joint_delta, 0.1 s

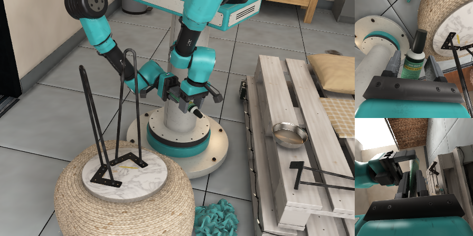R joints 0 111 97 116 78 55, 306 176 518, 30 95 -6, 2 -6 -100, 15. L joints 16 76 127 25 -33 34, 324 238 515, 4 -9 -99, 95 -30 7, 56. Camera 1239 767 1221, -68 -43 -59, -58 81 9

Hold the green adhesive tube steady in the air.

R500500500500500500498 L500498502500500500500
